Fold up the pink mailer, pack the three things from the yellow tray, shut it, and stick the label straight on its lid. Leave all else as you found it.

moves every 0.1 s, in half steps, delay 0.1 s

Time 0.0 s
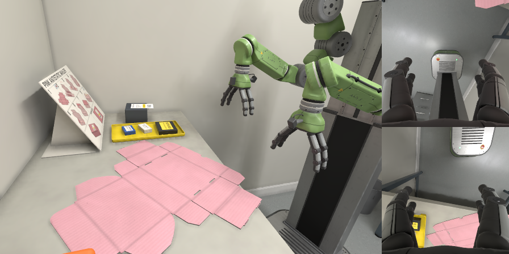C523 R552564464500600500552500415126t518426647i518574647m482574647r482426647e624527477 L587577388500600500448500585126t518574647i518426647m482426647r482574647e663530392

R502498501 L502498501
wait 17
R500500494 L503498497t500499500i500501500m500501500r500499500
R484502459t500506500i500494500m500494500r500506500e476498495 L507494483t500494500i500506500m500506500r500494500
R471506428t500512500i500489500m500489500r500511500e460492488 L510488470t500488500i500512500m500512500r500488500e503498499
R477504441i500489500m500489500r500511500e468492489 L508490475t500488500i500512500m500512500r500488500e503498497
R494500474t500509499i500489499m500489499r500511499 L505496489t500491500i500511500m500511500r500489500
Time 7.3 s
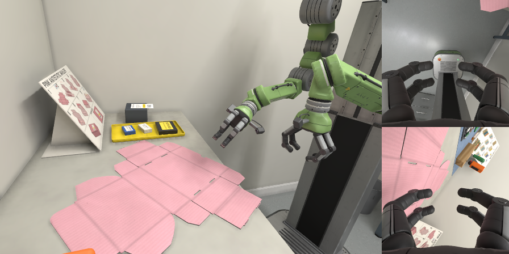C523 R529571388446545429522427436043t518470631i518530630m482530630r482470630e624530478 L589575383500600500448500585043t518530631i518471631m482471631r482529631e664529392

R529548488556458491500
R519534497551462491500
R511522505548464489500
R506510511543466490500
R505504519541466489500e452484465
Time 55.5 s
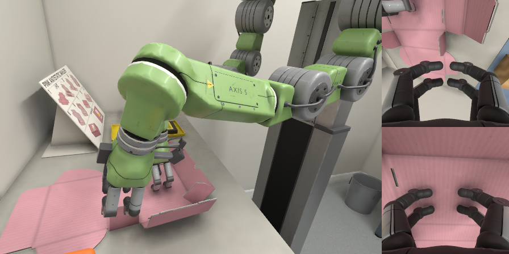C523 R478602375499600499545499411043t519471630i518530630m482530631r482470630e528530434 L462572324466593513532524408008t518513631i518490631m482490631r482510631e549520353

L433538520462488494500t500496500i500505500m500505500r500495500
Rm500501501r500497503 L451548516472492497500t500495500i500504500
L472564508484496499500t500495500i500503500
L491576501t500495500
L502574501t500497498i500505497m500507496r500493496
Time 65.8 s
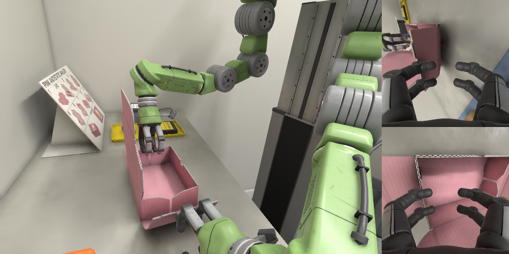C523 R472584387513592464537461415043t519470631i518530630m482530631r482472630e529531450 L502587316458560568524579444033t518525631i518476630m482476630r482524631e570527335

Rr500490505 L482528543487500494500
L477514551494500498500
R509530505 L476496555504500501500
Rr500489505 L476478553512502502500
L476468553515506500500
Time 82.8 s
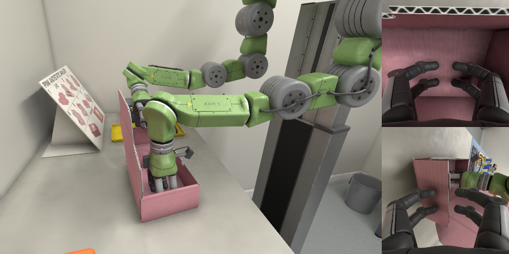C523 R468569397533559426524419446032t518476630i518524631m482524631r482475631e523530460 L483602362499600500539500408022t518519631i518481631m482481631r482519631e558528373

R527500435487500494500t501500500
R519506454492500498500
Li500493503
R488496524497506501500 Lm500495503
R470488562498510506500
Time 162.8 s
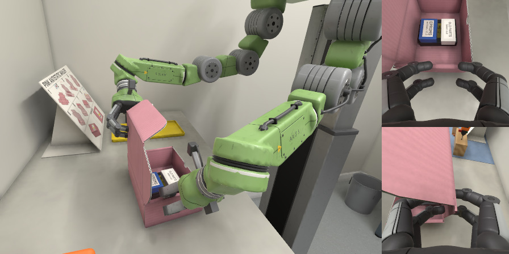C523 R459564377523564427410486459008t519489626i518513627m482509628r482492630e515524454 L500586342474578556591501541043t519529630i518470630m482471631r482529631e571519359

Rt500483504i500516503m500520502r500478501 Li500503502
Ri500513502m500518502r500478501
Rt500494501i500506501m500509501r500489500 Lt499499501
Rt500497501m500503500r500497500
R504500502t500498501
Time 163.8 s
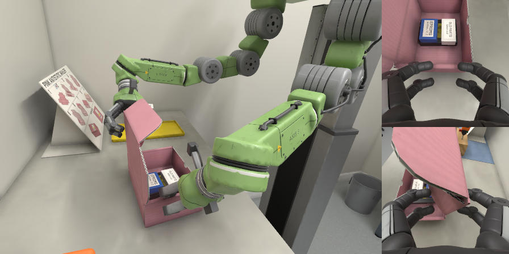C523 R459564380523564426410485459045t518468631i518529631m482530630r482470630e516525456 L500586342474578556591501541042t518529630i518471630m482471631r482529631e571519359

R491500529t500502499 Li500502502
R490500535 Lt500501502
R490500539t500501500
R488502543 L506500497
R487500547 L508480485
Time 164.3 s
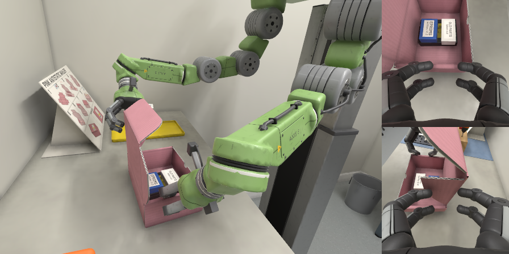C523 R457564389523564426410485459043t518470630i518529631m482530630r482471630e515525460 L500586342474578556591501541042t518529631i518471631m482471631r482529631e570519359

R498506542506500499500 L504462460
R519518534516500498500 L498448438t500500499i500499499
R535528530525502494500 L493450425500500502500
R543534530531502495500 L490456419
R550540523527500495500 L479460426501500508500t500500499i500499499
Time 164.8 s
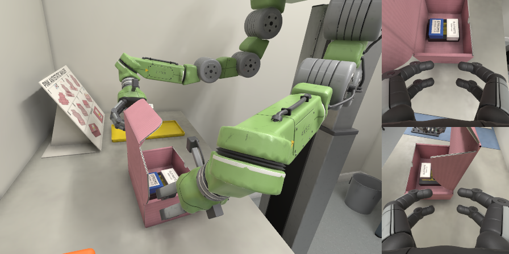C523 R459569398524572435409493459043t518470631i518529631m482530630r482471630e519526462 L499577328474578557591500541042t518529631i518471631m482471631r482529631e565514348

R559546512519500496500 L464462440500502518500
R560548502510500497500 L452464455501502526500
R557542494 L445462466503502530500
R543536490 L440462474505502535500
R523534490 L436466478503502534500
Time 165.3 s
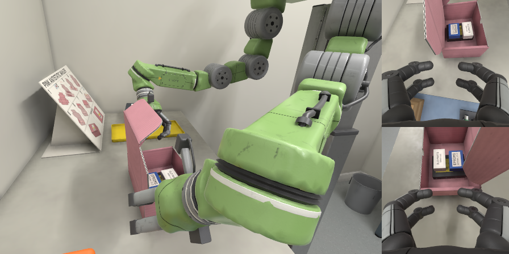C523 R474581399525579444409500459043t518470631i518529631m482530630r482471630e531533463 L488567314461570560590517539042t518529631i518471631m482471631r482529631e559511336

R509530491500500500500 L437472484501500530500
R503526494 L443480490500500522500
R502522500 L462488498499500514500
R502516502
R504516504i500502501
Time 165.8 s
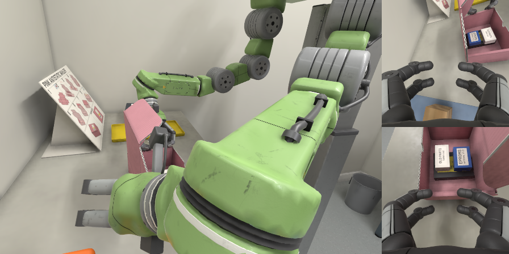C523 R475586397525578443409499459042t518470630i518528630m482530630r482471630e531535462 L474561310449561561586534538043t518529631i518471631m482471631r482529631e554510332

R504516504
hold
Rt500500502i500502502
hold
hold
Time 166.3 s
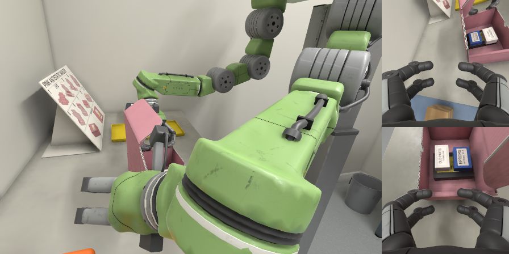C523 R475587397525578443409499459042t518470629i518528629m482530630r482471630e530535462 L474561311449561561586534538043t518529631i518471631m482471631r482529631e554511332

Rt500501503i500503503
L498500504
Ri500504503
L498500502
hold
Rt501500503i500504503
L497500506
Ri500505503 L490500517500498500500
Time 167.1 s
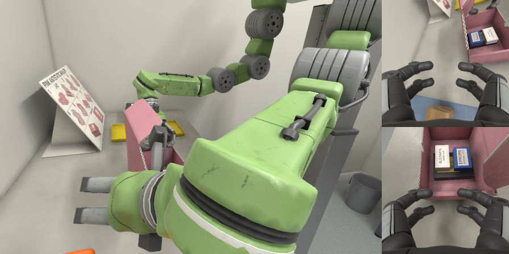C523 R475586397525578443409499459042t519471630i518529630m482530630r482471630e530535462 L474561311449561561586534538043t518529631i518471631m482471631r482529631e554511332

Rt500500503 L491500527
L503500530502498496500
L517502530503500494500
Ri500505503 L525502531505500492500
Ri500505503 L527506535505500490500
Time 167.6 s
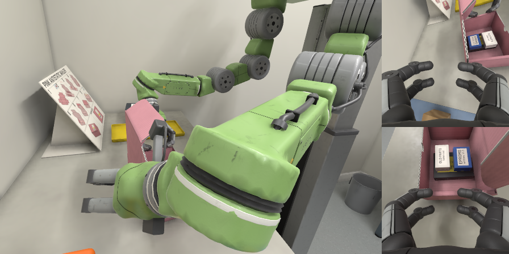C523 R475586397525578443409499459042t519471631i518529630m482530630r482471630e530535462 L475561317450561561586532540041t518528629i518471631m482471631r482529631e557513337

L523506536505500490500t500502502
Rt499499502i500505503 L518506540505500490500
L514506544505500488500
L507506547505500486500
Ri500505503 L497506548507500487500t501501501
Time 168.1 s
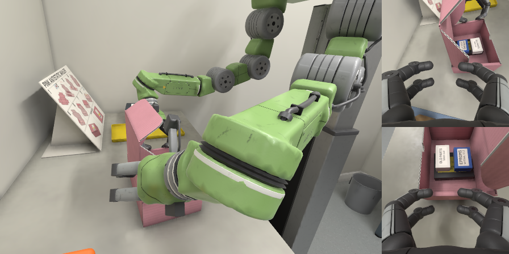C523 R475586397525578443409499459043t518471631i518529630m482530630r482471630e530535462 L481562326456563564589522541043t518530631i518471631m482471631r482529631e560513343

L487504549507500489500
L479502546503500492500
Ri500506503 L480500538
L488500523
L495500510t500499501
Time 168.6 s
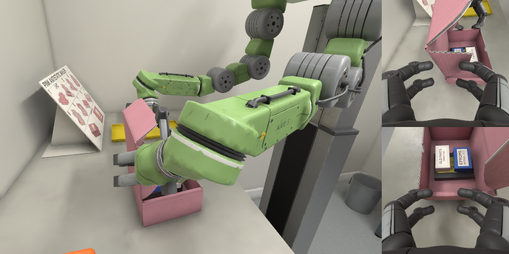C523 R475586397525578443409499459043t518471631i518529630m482530630r482471630e530535462 L478563336460564566590514541044t519530631i518471631m482471631r482529631e558513348

hold
Lt500499500
Rt500499502
L496500504t499496499i500504500m500504500r500496500
L489504507t499495500i500505500m500505500r500495500
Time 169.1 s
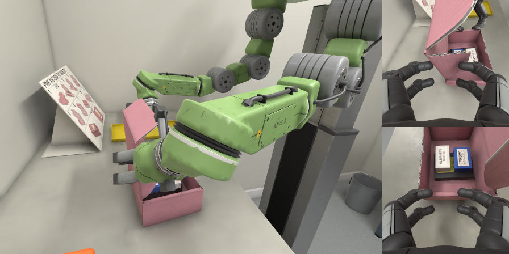C523 R475586397525578443409499459043t518471631i518529630m482530630r482471630e530535462 L478563336460564566590514541043t519529631i518471631m482471631r482529631e558513348

L485506511i500505500m500505500r500495500
L487504513t500496500i500499500m500505500r500495500
L490502515m500505500r500495500
L490502517m500505500r500495500
L488500517t500503500m500505500r500495500
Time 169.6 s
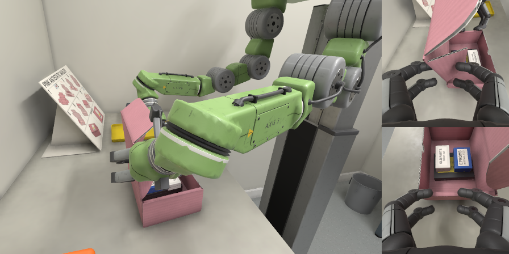C523 R475586397525578443409499459043t518471631i518529630m482530630r482471630e530535462 L475564339460564566590514541035t518523630i518473631m482478631r482522631e557514349

Rt500498502i500506503 L490500515m500505500r500495500
L491500513m500505500r500495500
L491502511m500505500r500495500
L491500509m500505500r500495500
L493500507m500499500r500495500
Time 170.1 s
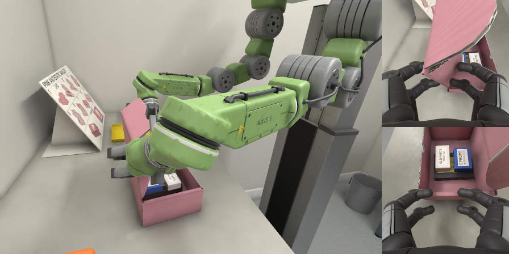C523 R475586397525578443409499459043t519471631i518529630m482530630r482471630e530535462 L473564342460564566590514541039t518527630i518472631m482485631r482515631e556514350

L493500505r500495500
Rt499498502i500507503 L493500505t500494499i500505498m500505497r500496498
Li500506498m500508497r500496498
L495500506m500508497
Lt500497499i500504499m500507497r500495497
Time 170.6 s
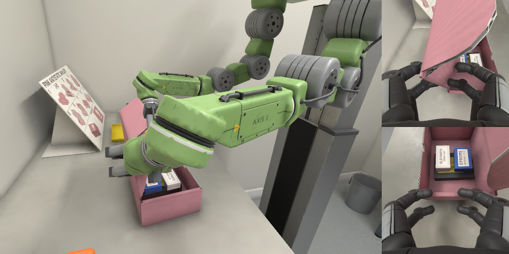C523 R475586397525578443409499459044t518470630i518530630m482530630r482471630e530535462 L472564343460564566590514541030t518522630i518476629m482486630r482512630e556514350

Lt500498499i500503499m500507497
Lt500498499i500503499m500507497r500493496
Rt500498502 Lt500498500i500503499m500507497
Ri500506503 Lt500498500i500503499m500508497r500492496
Lt500498499i500503499m500508496r500491495
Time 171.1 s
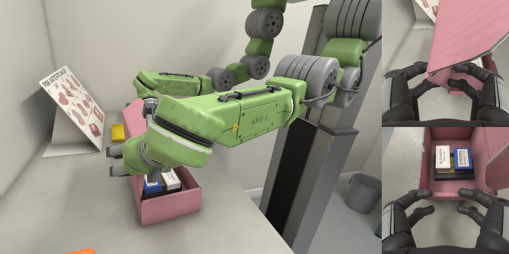C523 R475586397525578443409499459044t518470630i518530630m482530630r482471630e530535462 L472564343460564566590514541023t518519629i518480628m482489629r482512630e556514350

Lt500498499i500503499m500508496r500491495
Ri500505503 Lt500498499i500503499m500508496r500490495
L500498502t500498499i500503498m500508495r500490494
Rt501499502 Lt500498499i500503499m500508495r500490494
Lt500498499i500503499m500509495r500490494
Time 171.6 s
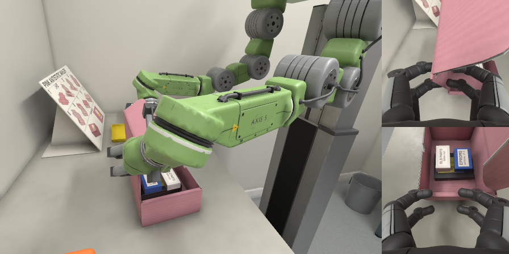C523 R475586397525578443409499459044t518470630i518530630m482530630r482471630e530535462 L472564343460564566590514541016t518516627i518484626m482491628r482509629e556514350

Li500503499r500490493
Lt500499500m500509495r500489493
Lt500499500
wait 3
Rt499498503i500505504
hold
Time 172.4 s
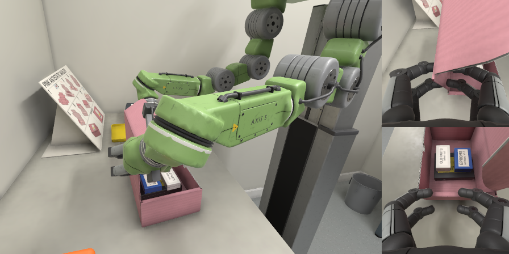C523 R475586397525578443409498459043t519471631i518530630m482530630r482471630e531535462 L472564343460564566590514541011t518514627i518487626m482492628r482509629e556514350

hold
Ri500504503
hold
hold
Rt500498502
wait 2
Lt500502501i500499501m500505497r500493495
Lt500508503i500492503m500493500r500506499
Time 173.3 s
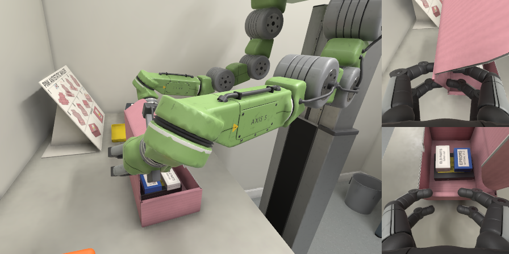C523 R475586397525578443409499459043t518471631i518530631m482530630r482471630e530535462 L472564343460564566590514541012t518514627i518487626m482492628r482509629e556514350

Rt500498501 Lt500514505i500486504m500482502r500517501
Lt500513503i500485504m500479503r500520502
Ri500504502 Lt500509501m500482502r500518502
Lt500505500m500491501r500509501
L502500502m500497500r500503500
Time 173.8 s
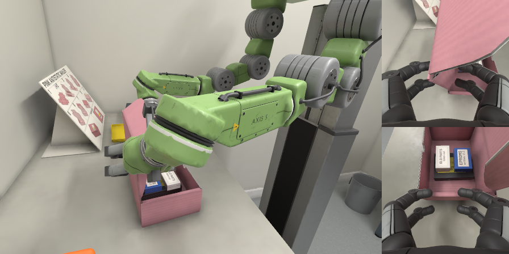C523 R475586397525578443409499459044t519470630i518530631m482530630r482471630e531535462 L472564343460564566590514541043t518530631i518471630m482471630r482530630e556514350

Rt499498502 L504500500t500502501
L508500499
L511500495
L513500489t501499500
Rt500500502i500501501m500498500r500502500 L514500485
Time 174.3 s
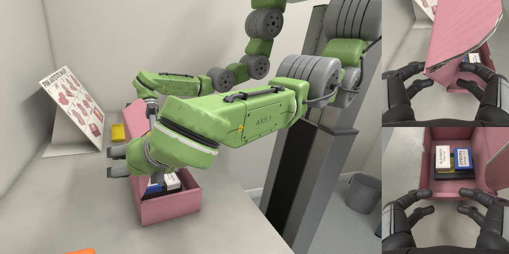C523 R475586397525578443409499459045t518470630i518531632m482530630r482471630e530535462 L474564341460564566590514541045t518532632i518471631m482470630r482530630e557514350

Rt500503500i500496499m500495499r500505499 L514500479t500498499
Rt500505499i500492497m500492497r500508497 L516500476t500498499
Rm500493498r500507498 L519500472
Rt500503500i500494498m500497499r500502499 L521500468t500499500
Rt500501501i500498499m500502501r500498501 L524498464
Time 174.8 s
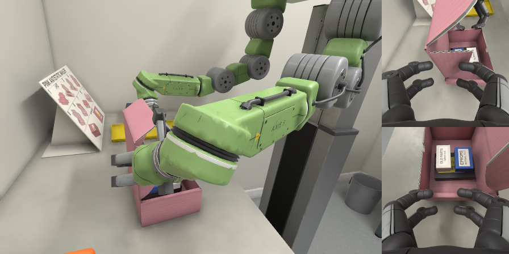C523 R475587397525578443409500459039t518473628i518527630m482522628r482478628e530535462 L479564334460564566590514541043t519530631i518471631m482470630r482530630e558513346

Rt500500502i500499500r500496502 L526498460
Rm500504501 L519478468
Rt500499502i500500501m500503501r500497501 L510450483
Rm500503501 L498424496498500500500
Ri500501501r500498500 L492412503496500498500
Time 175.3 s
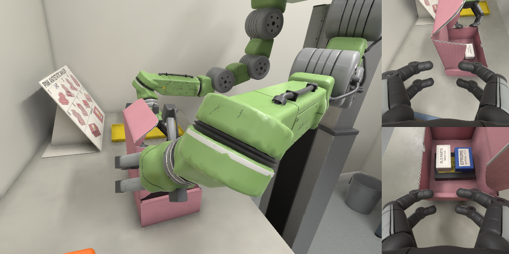C523 R475587397525578443409500459038t518473628i518527630m482526630r482474630e530535462 L482555327460564565590514542043t519530631i518471631m482470630r482530630e559509343

L476418520488498497500
Rt500498502 L456432542479496494500
Rm500501500r500499500 L442446561471496493500
L433452572467494493500
L432462580469494493500
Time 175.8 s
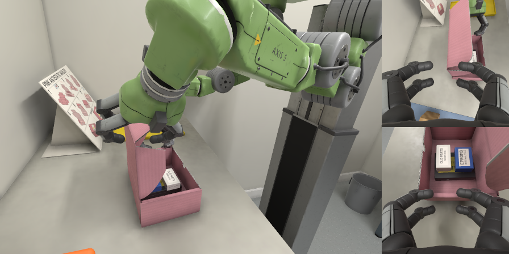C523 R475587397525578443409499459039t518473628i518527630m482528630r482472630e530535462 L471539337461578550589518541043t519530631i518471631m482470630r482530630e555503352

L437470584475496493500
L447484589484498496500
L455498594492498499500
L465506591
L472504578
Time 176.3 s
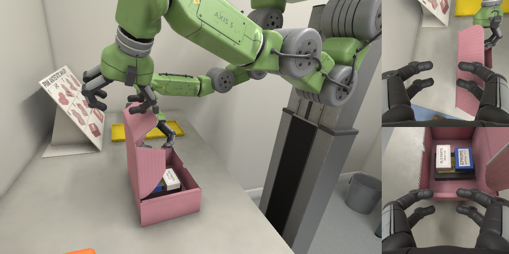C523 R475587397525578443409499459039t518473628i518527630m482528630r482472630e530535462 L457536360463585538589521541043t519530631i518471631m482470630r482530630e549502364

L483504551
L492502521
hold
Le481548492
hold
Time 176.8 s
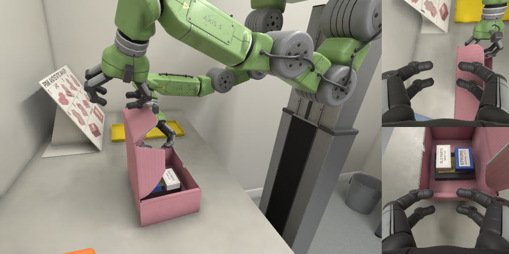C523 R475587397525578443409499459039t518473628i518527630m482528630r482472630e530535462 L455536366462585538589521541043t519530631i518471631m482470630r482530630e549503367

Le481548492
Le481548492
L502500500
hold
Le481548492
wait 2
L511514511500504500500
L522528522500508498500
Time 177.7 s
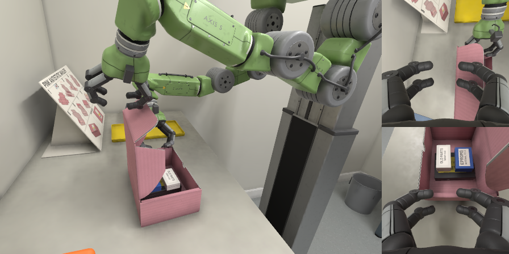C523 R475587397525578443409499459039t518473628i518527630m482528630r482472630e530535462 L455537366463585538589521540043t519530631i518471631m482470630r482530630e549504367

L536530526500506496500
L544524524501502494500
L550520525503500494500
L552520525503500494500
L552522523503502492500
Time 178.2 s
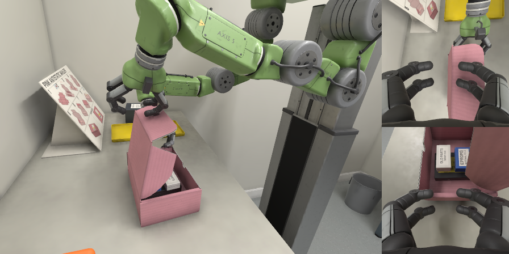C523 R475587397525578443409499459039t518473628i518527630m482528630r482472630e530535462 L467543373467586540591517538043t519530631i518471631m482470630r482529630e559509371

L550524523503502492500
L546530521505500492500r500501501
L542538518505500494500
L540540518503500494500r500502502
L540542518503500494500r500503502
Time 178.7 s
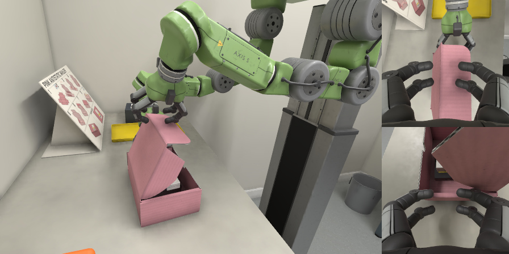C523 R475587397525578443409499459039t518473628i518527630m482528630r482472630e530535462 L479551378472586542592511539043t519530631i518471631m482470630r482528630e567518374

L538540518503500494500
L535536515r500503502
L525530513497502508500
L517522508492502521500
L513520507487500529500
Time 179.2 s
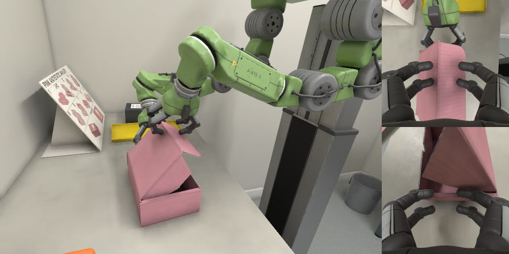C523 R475587397525578443409499459039t518473628i518527630m482528630r482472630e530535462 L487559381468585541591516538043t519530631i518471631m482470630r482530631e578525377

L511520507487500533500
L511522507487500535500
L510524505487500535500
L506528503487500535500
L502530502487500533500
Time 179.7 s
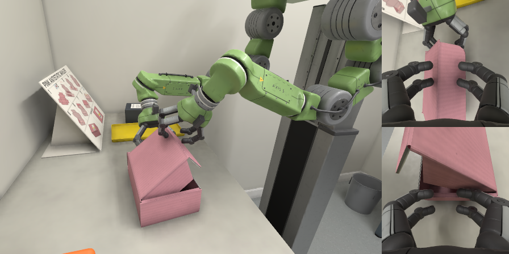C523 R475587397525578443409499459039t518473628i518527630m482528630r482472630e530535462 L489565382444577531582546534043t519530631i518471631m482470630r482531631e595536383

L496532500489500525500r500499500
L492532497492500515500
L490534495498500504500
L490532497502500498500
L492520497r500499500
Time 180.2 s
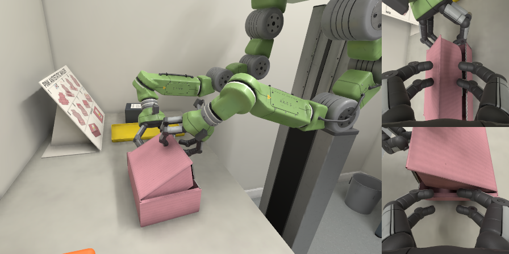C523 R475587397525578443409499459039t518473628i518528630m482528630r482472630e530535462 L488573381436572528577556532043t519530631i518471631m482470630r482531631e600540385

hold
L496502500500500500500m500501500
Lr500498500
L498502500500500498500
L498510500503500494500r500497500
L498516502505500488500m500502500
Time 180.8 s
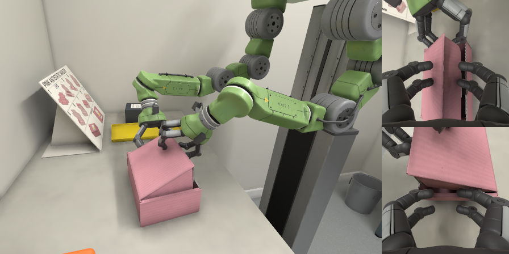C523 R475587397525578443409499459039t518473628i518527630m482528630r482472630e530535462 L487574381437573528578554532043t519530631i518471631m482470630r482531631e599540384

L500516502508500483500r500496499
L502512502510500479500r500495499
L504506502511500475500m500503501
R504510504 L506502503513500471500r500494498
R497502512502502500500 L508506505513500467500
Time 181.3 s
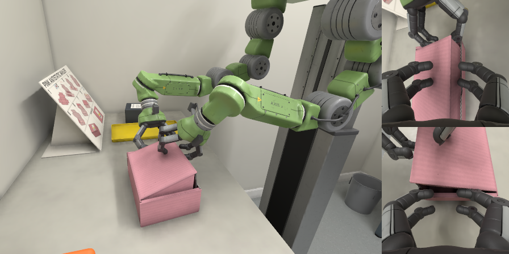C523 R475587397525578443409499459039t518473628i518527630m482528630r482472630e530535462 L489576382450580533585538536043t519530631i518471631m482469631r482530631e591537382

R490488521502504500500 L511514507515500465500m500504500r500499499
R482472542 L513520507514500465500m500505500r500502501
R477458552500504500500t500499501 L516526506513500467500m500506499
R480462540i500503499m500501501r500499501 L518536504509500473500
R484472521i500505498 L520546502506500480500m500507501
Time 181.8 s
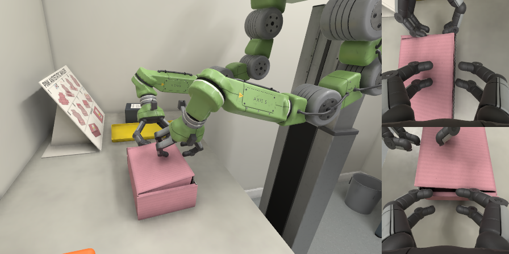C523 R473584404526579444408502460039t518471630i518525633m482528630r482472630e530533465 L490577383472586543592511538043t519530631i518471631m482468628r482528631e581532379

Ri500506497r500499500 L520546502505500486500r500501500
Ri500507497 L516540502m500505507
Ri500508496 Lm500504509
Ri500508496 Lm500504510
Ri500508495 Lm500503511
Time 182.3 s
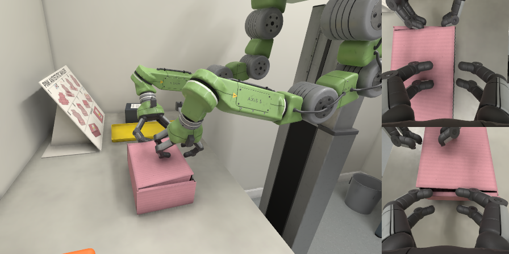C523 R473584405527579446409503459040t518471630i518526632m482529631r482471630e529532464 L490579383475587543592509537043t519530631i518471631m482471625r482529631e580532378

Ri500508496
R485472505495506508500i500508496 L518536502t500497500i500503500m500502508r500497500
R483462504499508514500i500508496 L517522496505496488500t500495500i500505500m500504505r500495500
R481450504504508522500 L516504483499496488500t500495500m500503504r500495500
R481440504509510531500 L510486463491496489500t500496500i500505500r500495500
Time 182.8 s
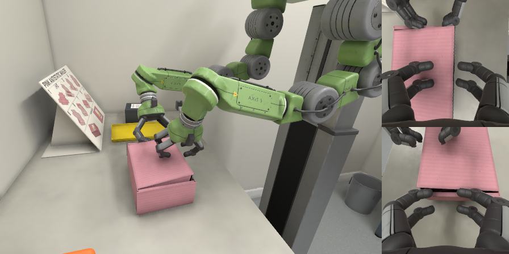C523 R472582405523581447408500460042t518471630i518529630m482529631r482471630e531532464 L491577382476588541592508538037t519526631i518473630m482472627r482526631e579531378

R486440503513510535500t500499501 L502474444483496490500i500505500m500502504r500495500
R490442501512510537500i500506499 L495462427477496492500t500498500i500505500m500502503r500495500
R494448497514508538500t500498502 L490456415471496493500t500498500i500505500m500504501r500495500
R496452498517508536500t500497503i500504502 L489456412468496495500t500497500i500505500m500505500r500495500
R498454498517508534500i500503503 L490458417468498495500t500497500i500505500m500505500r500495500
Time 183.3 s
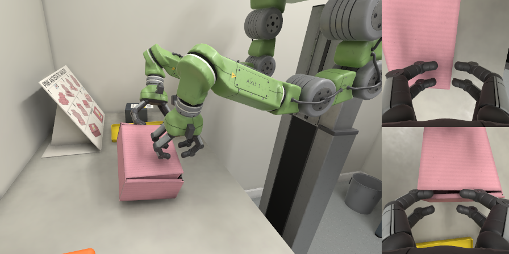C523 R468568405494590456410477464045t518472630i518532627m482529631r482471630e540533464 L490569364481596522592509539026t519522631i518480630m482476631r482520631e572525375

R498460498515506530500 L491462427470498495500t500496500i500505500m500505500r500495500
R500468498514504525500i500502503 L494470443476498496500i500505500m500505500r500495500
R500482500i500502503 L497484470486498499500t500496500i500505500m500505500r500495500
R500492500503502506500i500502503 L501494490t500496500i500505500m500505500r500495500
Rt500499500i500502503 Lt500496500i500505500m500505500r500495500
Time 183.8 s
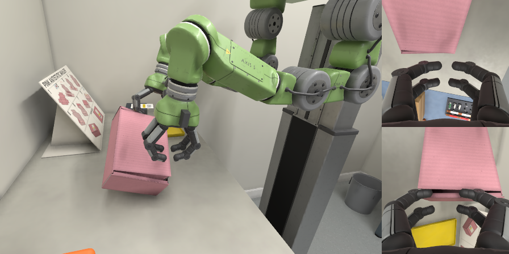C523 R467561405476591466414463464046t518470632i518531629m482529631r482471630e544533463 L488562349484599503591514538014t519517631i518487631m482484631r482513631e568522373

R502500502i500502504 Lt500496500i500505500m500505500r500495500e486530495
Lt500496500i500505500m500505500r500495500e486530495
Rt500501499 Lt500495500i500505500m500505500r500495500
Lt500495500m500505500e488522497
Lt500495500m500505500e488522497
